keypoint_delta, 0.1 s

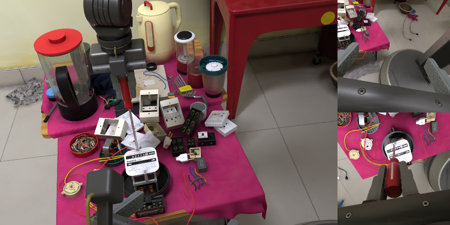R -140 520 670, 0 100 0, 100 0 7, 20. L -19 380 250, 39 49 78, 91 -5 -42, 110. Camera 808, -6 66 75, 100 9 0

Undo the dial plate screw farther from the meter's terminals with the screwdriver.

R498500499523500492477500508 L500500500
